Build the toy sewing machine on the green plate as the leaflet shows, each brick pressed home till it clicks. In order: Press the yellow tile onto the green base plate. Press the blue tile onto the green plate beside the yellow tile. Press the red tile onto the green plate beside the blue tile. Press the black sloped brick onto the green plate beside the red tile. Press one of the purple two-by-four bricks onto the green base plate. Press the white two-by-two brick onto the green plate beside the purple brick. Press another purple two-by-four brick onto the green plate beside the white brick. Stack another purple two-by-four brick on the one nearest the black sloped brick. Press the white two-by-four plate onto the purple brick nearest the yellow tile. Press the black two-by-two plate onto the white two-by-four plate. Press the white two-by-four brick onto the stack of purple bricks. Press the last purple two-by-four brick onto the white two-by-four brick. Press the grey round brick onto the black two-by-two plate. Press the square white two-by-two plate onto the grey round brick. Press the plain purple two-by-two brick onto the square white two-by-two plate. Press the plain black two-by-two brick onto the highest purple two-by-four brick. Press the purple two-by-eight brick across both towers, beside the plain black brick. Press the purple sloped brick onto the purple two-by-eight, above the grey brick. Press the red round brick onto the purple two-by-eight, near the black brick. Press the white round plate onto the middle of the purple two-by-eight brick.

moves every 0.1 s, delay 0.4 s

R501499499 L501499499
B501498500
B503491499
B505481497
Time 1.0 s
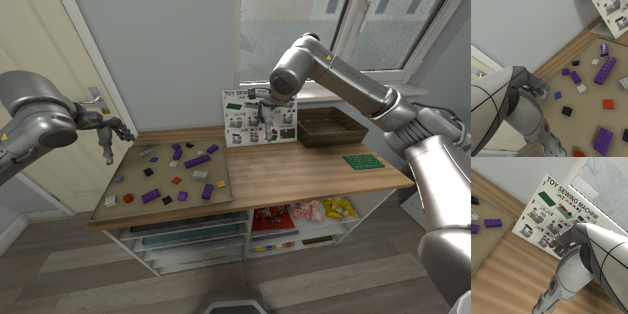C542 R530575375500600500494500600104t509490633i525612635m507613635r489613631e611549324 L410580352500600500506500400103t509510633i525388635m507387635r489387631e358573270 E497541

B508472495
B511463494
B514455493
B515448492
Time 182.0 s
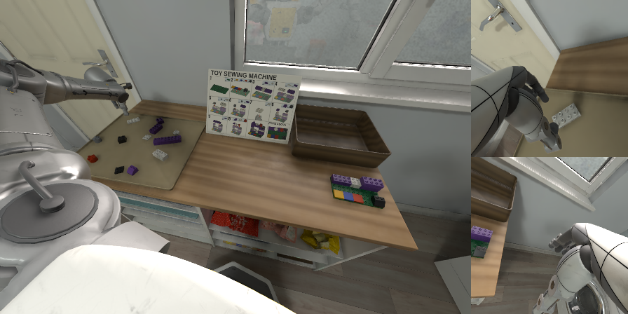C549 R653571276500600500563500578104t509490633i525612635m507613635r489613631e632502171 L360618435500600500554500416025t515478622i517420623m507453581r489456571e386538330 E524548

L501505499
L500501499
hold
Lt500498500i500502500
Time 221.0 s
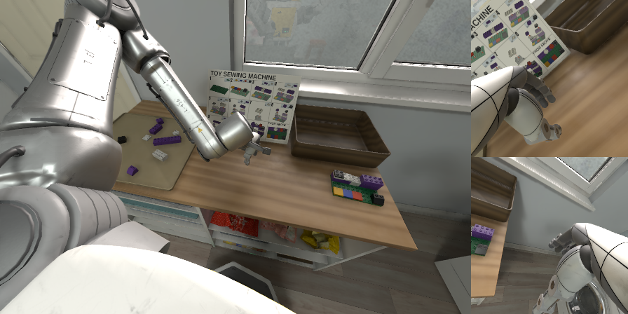C549 R652572276500600500563500578104t509490633i525612635m507613635r489613631e632502171 L515613351501600501461501408040t514478634i525421636m507421635r489457571e440510350 E524548

hold
hold
hold
L491499503
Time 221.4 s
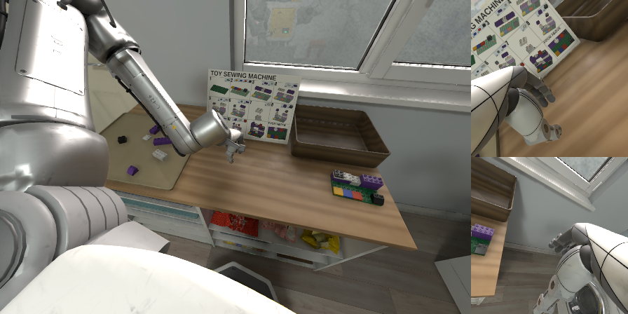C549 R653572276500600500563500578104t509490633i525612635m507613635r489613631e632502171 L503613354501600500459501409042t514478634i526420635m507420635r489457571e429502344 E524548

L481499508e472508494
L467499514500501500500e450515487
L456499517e437518479
L448498518500502500500e431520469
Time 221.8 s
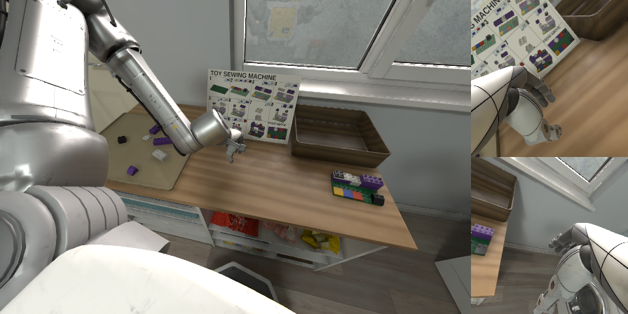C549 R653572276500600500563500578104t509490633i525612635m507613635r489613631e632502171 L503613354500600500459500409042t514478634i526420635m507420635r489457571e429502344 E524548

L446499518500503500500e432524462
L446499516500503500500e436526457
L445499513500502500500e443525453
L444499511501502500500e450522450
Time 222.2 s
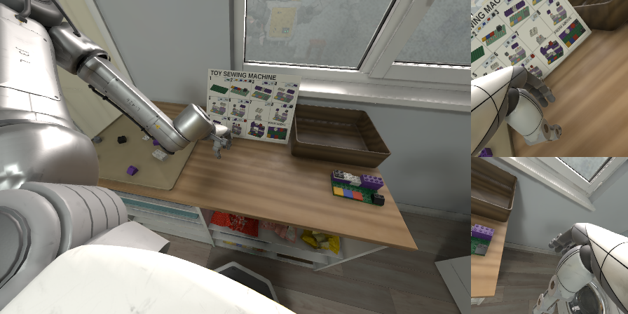C549 R652572276500600500563500578104t509490633i525612635m507613635r489613631e632502171 L489613360500600500458500409042t514478634i526420635m507420635r489457571e411507338 E524548

L443499509501503500500e459518449
L443499506500503500500
L443498503500503500500
L444498501e481501456
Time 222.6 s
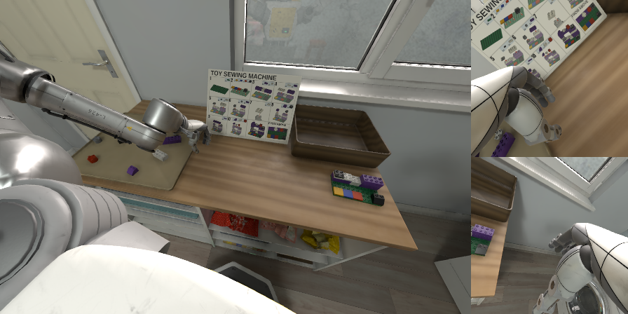C549 R653572276500600500563500578104t509490633i525612635m507613635r489613631e632502171 L466613367500600500455500411042t514478634i526420635m507420635r489457571e384517320 E524548

L446498499500502501500
L449499497500503502500
L456498496
L465499495
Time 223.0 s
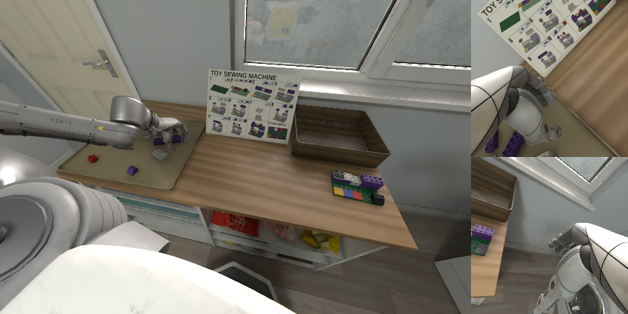C549 R653572276500600500563500578104t509490633i525612635m507613635r489613631e632502171 L442612369501600500451501413042t514478634i526420635m507420635r489457571e369524298 E524548

L472499496500501500500
L481499497
L487499497
L494499498
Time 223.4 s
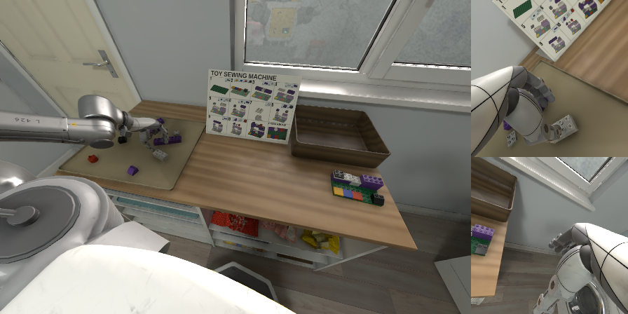C549 R653572276500600500563500578104t509490633i525612635m507613635r489613631e633502172 L422612368500600500449500414042t514478634i526420635m507420635r489457571e364522284 E524548

hold
hold
hold
hold
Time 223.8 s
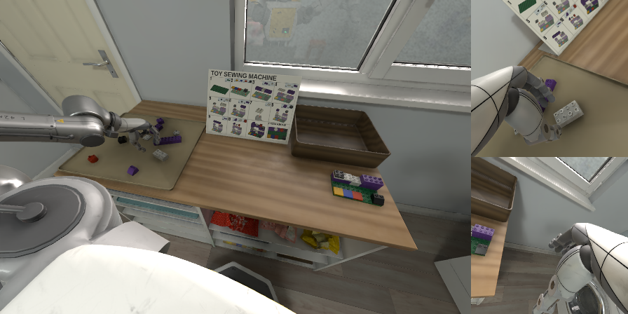C549 R653572276500600500563500578104t509490633i525612635m507613635r489613631e633502172 L415612367500600500448501415042t514478634i526420635m507420635r489457571e364520278 E524548

L500500499
L501500499
hold
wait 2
L503504500
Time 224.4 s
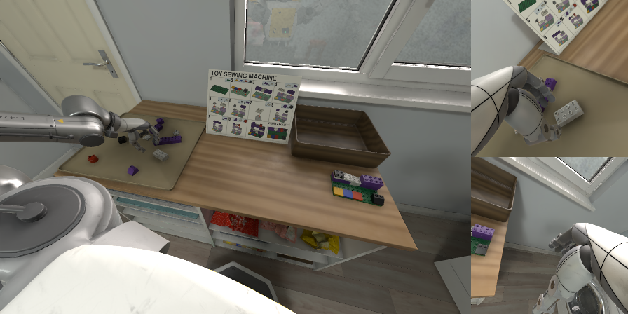C549 R653572276500600500563500578104t509490633i525612635m507613635r489613631e633502172 L415612367500600500448500415042t514478634i526420635m507420635r489457571e364520278 E524548

L507510502
L510518504
L511523504
L508523503500500500500
L504521501t500499500i500501500m500501500
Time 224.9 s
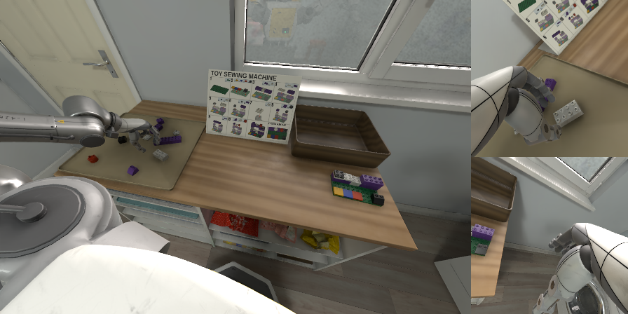C549 R653572276500600500563500578104t509490633i525612635m507613635r489613631e633502172 L416613368500600500448500415042t514478634i526420635m507420635r489457571e364520279 E524548

L501516500t501496500i500504500m500504500
L500510499
L500505499i500504500m500504500
Lt500497500i500504500m500504500e502497504
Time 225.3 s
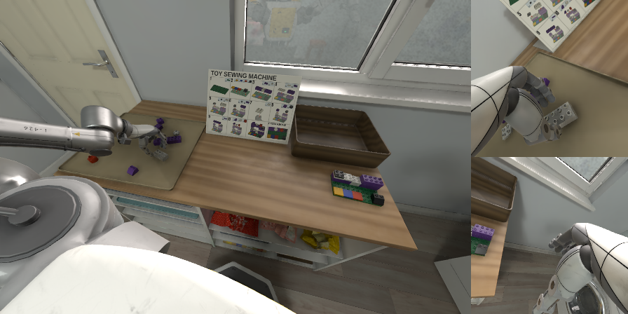C549 R653572276500600500563500578104t509490633i525612635m507613635r489613631e633502171 L420622369500600500448500415042t514478634i526420635m507420635r489457571e365523287 E524548

Li500504500m500504500
Lt500497500i500504500m500504500
Lt500500501i500504500m500504500
Li500499500m499500500
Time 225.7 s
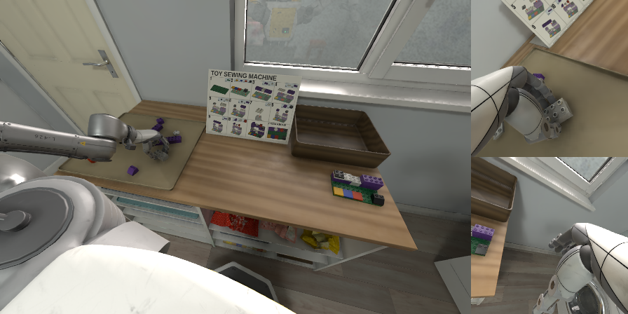C549 R653572276500600500563500578104t509490633i525612635m507613635r489613631e633502172 L420627369500600500448500415034t514475634i526424635m507424635r489457571e366524291 E524548

Lt501487497i499505498m500505498r500500499
Lt503473492i498511497m500510496r500500497
Lt504466487i498517495m500515494 B500499500
Lt503468488r500500497 B502491500
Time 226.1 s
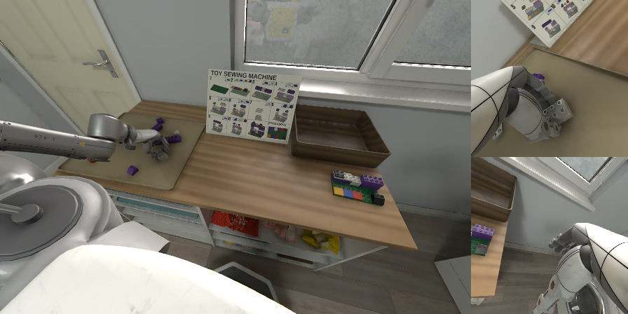C549 R653572276500600500563500578104t509490633i525612635m507613635r489613631e632502171 L420627369500600500448500415029t515474634i526428635m507428635r489457571e366523292 E524548

Lt503467488i498519494m499518493r500500497 B505478500
Lt503468488r500500497 B507468500
Lt503467487r500500497 B507469500
Lt503466487i497517494r500499497 B505481500
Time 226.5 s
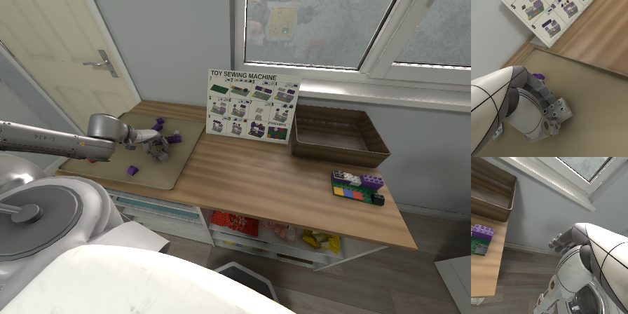C549 R653571276500600500563500578104t509490633i525612635m507613635r489613631e633502171 L420627369500600500448500415026t515471634i525429635m507428635r489457569e366523291 E524548

Lt503466487r500499497
Lt503467487r500499497
Lt503466487
Lt503467487r500499498
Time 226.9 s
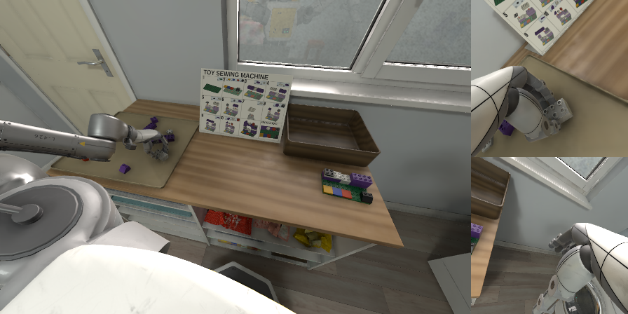C549 R653572276500600500563500578104t509490633i525612635m507613635r489613631e632502172 L420627370500600500448500415025t515471634i526430635m508429635r489457565e365523292 E524548

Lt503467487
Lt503467487r500498499
Lt503467487
Lt503467487
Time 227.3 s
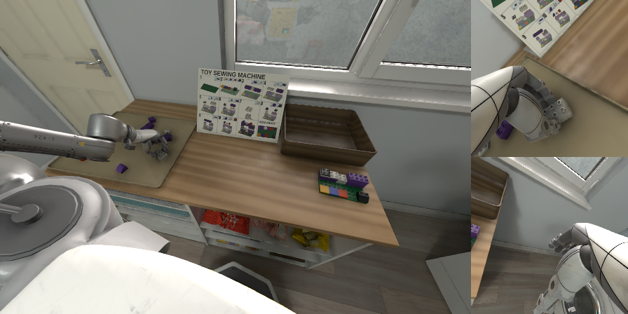C549 R653571276501600500563500578104t509490633i525612635m507613635r489613631e633502171 L420627369501600500448500415025t515471634i525429635m507429635r489455562e367523291 E524548

Lt503467487
Lt503467487
L501496500t503467487
L503488500t503467487
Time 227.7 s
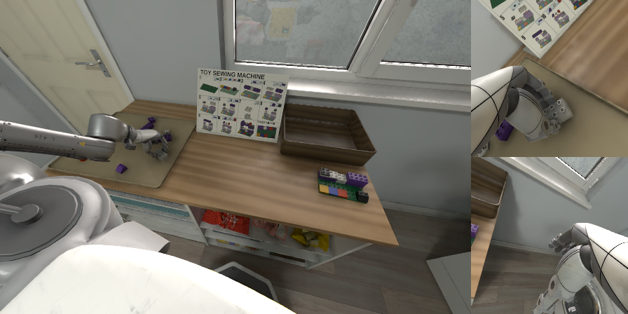C549 R653572276500600500563500578104t509490633i525612635m507613635r489613631e632502172 L420627369500600500448500415025t515471634i525429635m507429635r489453560e366523292 E524548

L509480501t503467487
L525476503500499500500t503467487
L540476506500498500500t503467487
L551483510500498500500t503467487
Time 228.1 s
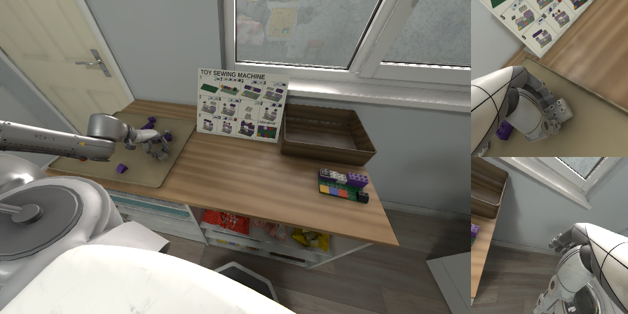C549 R653572276500600500563500578104t509490633i525612635m507613635r489613631e632502171 L420627370500600500448500415025t515471634i525429635m507429635r489453560e366523291 E524548

L555490511500498500500t503467487
L556494511501498500500t503467487
L556495508501498500500t503467487
L557495505500498500500t503467487
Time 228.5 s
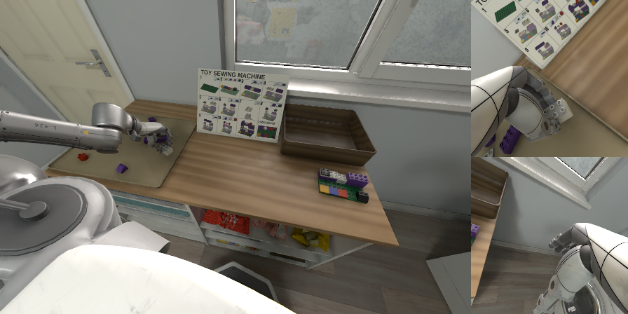C549 R653571276500600500563500578104t509490633i525612635m507613635r489613631e633502172 L430618371500600500449500414025t515471634i525429635m507429635r489453560e367522293 E524548

L557495502500498500500t503467487e531503546
L557495498501498500500t503467488
L557494494501498500500t502467488
L556495489500498499500t502467487
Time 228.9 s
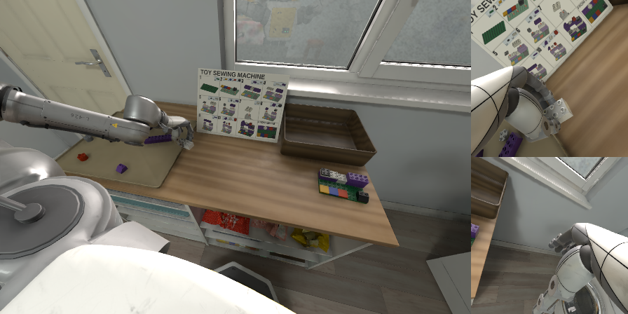C549 R653572276500600500563500578104t509490633i525612635m507613635r489613631e632502171 L453615376500600500452500412025t515471634i525429635m507429635r489453560e374524310 E524548

L555495486500498499500t502466487e542502537
L554495481500498500500t502467487
L553494478501498500500t502467487i499517495
L552494477501498500500t502467487
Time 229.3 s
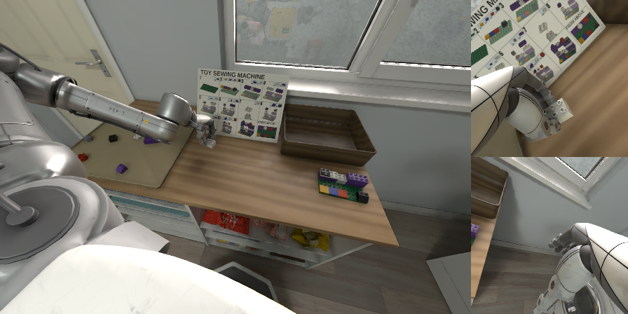C549 R653572276500600500563500578104t509490633i525612635m507613635r489613631e632502171 L477613375499600500455500411025t515471634i525429635m507429635r489453560e387526328 E524548

L552495477500498500500t502467487e557500528
L553496478500498500500t502467487e561498525
L553496479500498500500t502467487e564499520
L554496480500498499500t502467487e564501515
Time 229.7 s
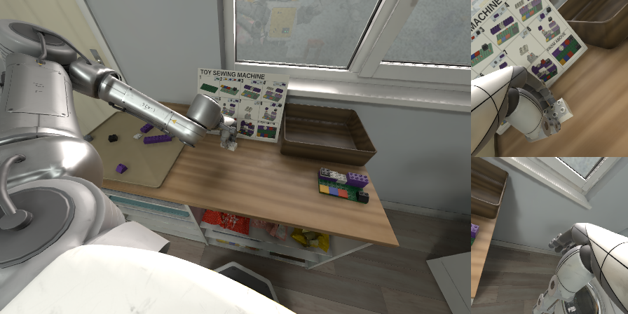C549 R653572276500600500563500578104t509490633i525612635m507613635r489613631e632502171 L500611368500600500458500409025t515471634i525430635m507429635r489453560e406527343 E524548

L554496481500498499500t502467487e563501511
L553497482500498500500t503467487e562501507
L553497482500498500500t503467487e563501502
L554497483500498499500t503467487e563502497
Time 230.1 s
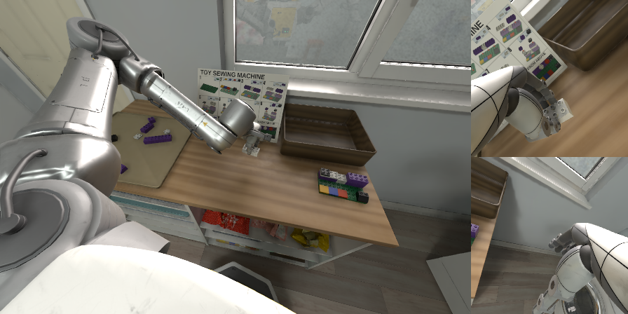C549 R653572276500600500563500578104t509490633i525612635m507613635r489613631e632502171 L522610359499600500461500408025t515471634i527430635m508429635r489453560e430527353 E524548

L554497484500498499500t503467487e559502494
L554496484500498499500t503467487
L554497485501497499500t503467487
L555497485t503467487e555505484
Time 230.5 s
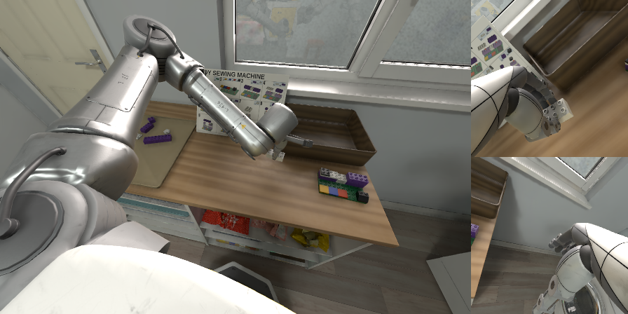C549 R652572276500600500563500578104t509490633i525612635m507613635r489613631e631501171 L545609352499600500464500407025t515471634i527430635m508429635r489453560e457527356 E524548

L555497485500498500500t503467487e555506480
L554497486500498500500t503467487e552505477
L554497486501498499500t503467487
L554497486501498498500t503467487
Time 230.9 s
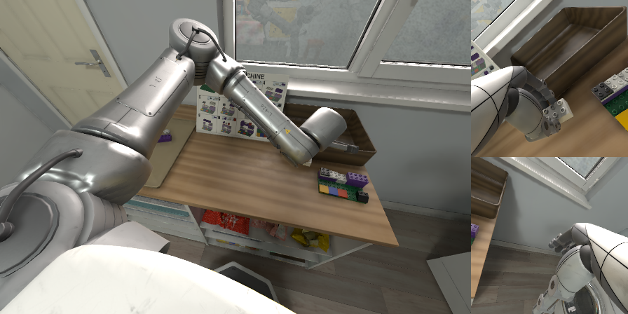C549 R652572276500600500563500578104t509490633i525612635m507613635r489613631e631501171 L569608345500600500467500406025t515471634i527430635m508429635r489453560e481528353 E524548

L551498487t503467487
L546501489t503467487e542510469
L540504490t503467487e535512471
L530508492t503467487e528515476
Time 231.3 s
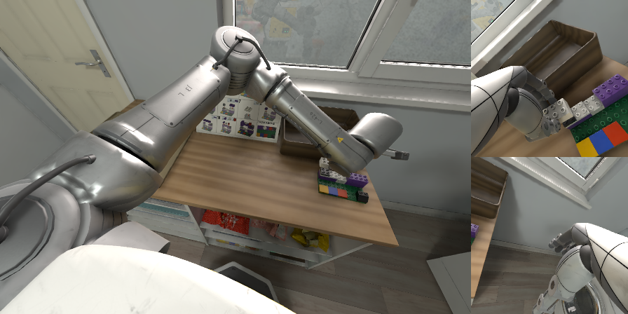C549 R652572276500600500563500578104t509490633i525612635m507613635r489613631e631501171 L592607339499600500470499405025t515471634i527430635m508429635r489453560e503530343 E524548

L520511495t503467487
L510511499t503467487
L503509500t504467487
L499504500t504467487
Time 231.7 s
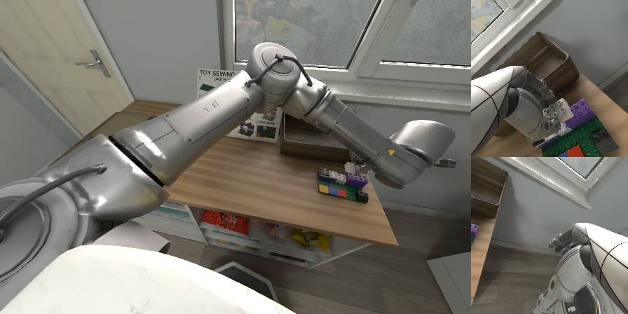C549 R652572276500600500563500578104t509490633i525612635m507613635r489613631e631502171 L612608334499600500472499404025t515471634i527430635m508429635r489453560e520535331 E524548

Lt504467487
Lt504467487
Lt504467487
Lt504467487
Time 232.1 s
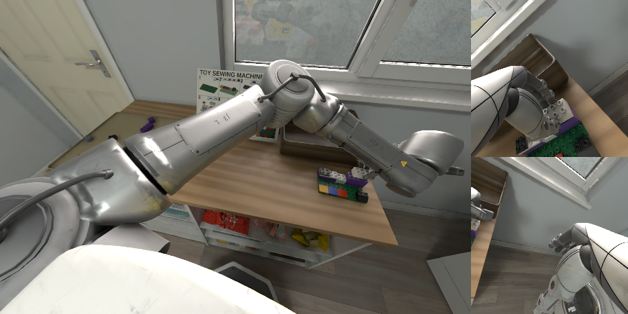C549 R652572276500600500563500578104t509490633i525612635m507613635r489613631e631502171 L619613333500600500471500404025t515471634i527430635m508429635r489453560e525540326 E524548

Lt504467487
Lt504467487
Lt504467487
L498499500t504467487
L497499500t504467487
Lt504467487
Lt504467487
Lt504467487
Lt504467487
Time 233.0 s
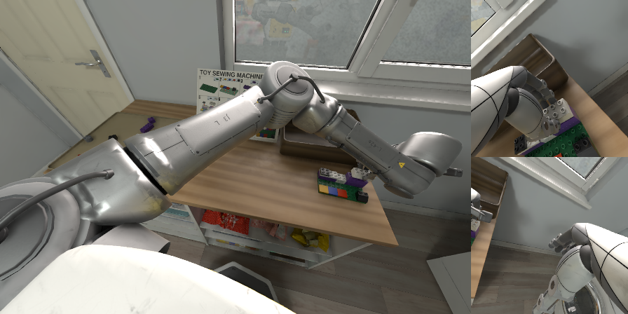C549 R652572276500600500563500578104t509490633i525612635m507613635r489613631e631502171 L619614333500600500471500404025t515471634i527430635m508429635r489453560e525540327 E524548

L499500501500498500500t504467487i496517494
L498502503500497500500t504467487
L498503502500497500500t505467487i497517494
L498504501t505467487
L499504500t505467487
L499505500t505467487
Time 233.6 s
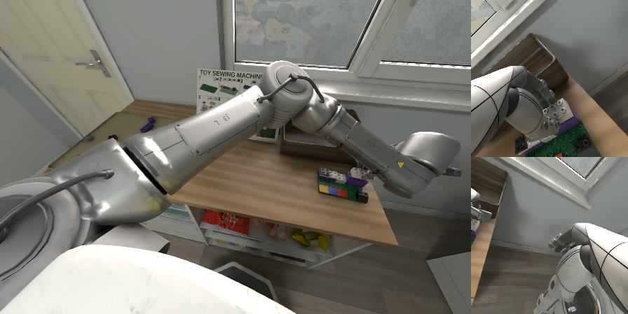C549 R652572276500600500563500578104t509490633i525612635m507613635r489613631e631502171 L618614333500600500472500404025t515471634i526430635m508429635r489453560e525540327 E524548

L498506500t505467487
L498508499t505466487
L498511499t505466487
L499513500t505467487
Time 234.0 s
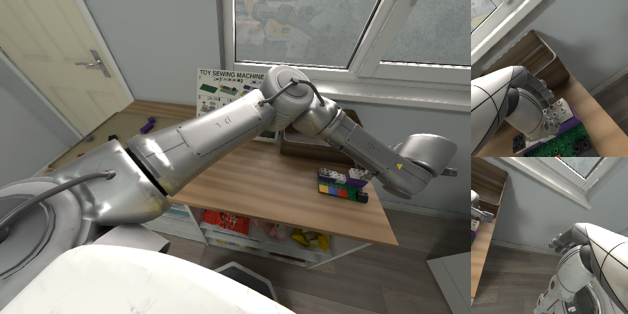C549 R652572276500600500563500578104t509490633i525612635m507613635r489613631e631502171 L618616334500600500475500403025t515471634i526430635m508429635r489453560e525542326 E524548

L498515500t504466487m498516493
L498518499t504466487
L498519499t504466488
Lt504466487
